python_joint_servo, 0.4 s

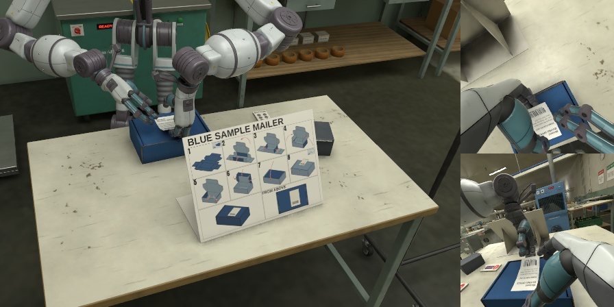R joints 32 36 -50 119 33 -35 59, 527 97 126, -7 76 -65, 96 23 17, 113, tips 21 -8 153, 30 125 155, 6 125 154. L joints 66 46 -60 100 75 -96 78, 580 174 132, -65 -38 -66, -57 -34 75, 72, tips 22 -12 153, 30 -103 155, 5 -106 154. Torso joints 532. Base. Camera 1859 287 1019, -78 6 -62, 1 100 8
right.servo_j([0.566, 0.620, -0.868, 2.076, 0.579, -0.608, 1.025])
right.gripper.move(0.113)
right.move_thumb(0.021, -0.008, 0.153)
right.move_index(0.030, 0.125, 0.155)
right.move_middle(0.006, 0.125, 0.154)
left.servo_j([1.144, 0.805, -1.055, 1.753, 1.313, -1.681, 1.358])
left.gripper.move(0.072)
left.move_thumb(0.022, -0.012, 0.153)
left.move_index(0.030, -0.103, 0.155)
left.move_middle(0.005, -0.106, 0.154)
torso.move(0.532)
base.move(0.000, 0.000, 0.000)

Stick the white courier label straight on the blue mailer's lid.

right.servo_j([0.537, 0.555, -0.876, 2.070, 0.504, -0.635, 1.037])
right.gripper.move(0.112)
right.move_thumb(0.021, -0.008, 0.154)
left.move_middle(0.006, -0.105, 0.155)
